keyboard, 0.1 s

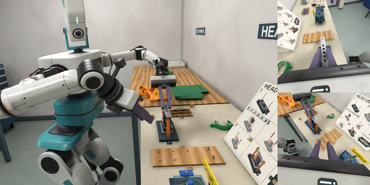R 8 279 594, 51 71 49, 70 -1 -71, 27. L 113 353 873, -1 68 -73, -100 0 1, 23. Base. Camera 489, -2 30 95, 100 6 0

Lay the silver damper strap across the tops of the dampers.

L> f5 x23
